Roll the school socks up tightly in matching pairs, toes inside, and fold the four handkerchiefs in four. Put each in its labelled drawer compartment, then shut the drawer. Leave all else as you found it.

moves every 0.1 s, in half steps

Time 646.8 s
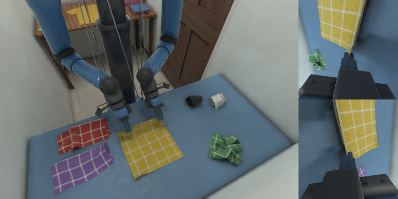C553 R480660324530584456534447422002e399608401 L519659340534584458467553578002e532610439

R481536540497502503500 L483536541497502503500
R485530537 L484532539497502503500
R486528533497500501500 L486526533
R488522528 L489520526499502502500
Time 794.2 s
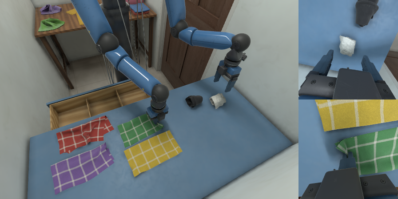C553 R513673343499600498411498454003e456593396 L600641380504599486467514593079e544599446

R498470499e502462496 L500466500e500464500
R500454500e501456498 L500452500e501456498
R497448501e497460501 L499448502e501458498
R499450502e498460499 L499452502e501458498
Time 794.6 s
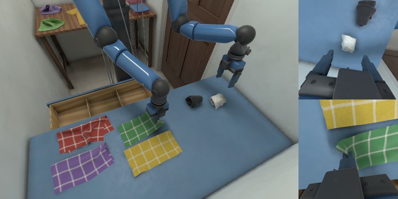C553 R513664343498600498411498454003e456584396 L600632380504599486467514593079e544590445

R500456500e501458498 L500456500e501458498
R500466500e502458496 L500464500e500460500
R500480500e504462495 L500480500e497468501
hold
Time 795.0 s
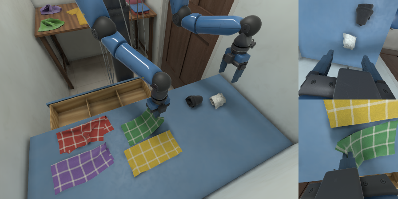C553 R513656343498600499411498454003e457575395 L600624380504599487467514593079e544581446

hold
hold
hold
hold
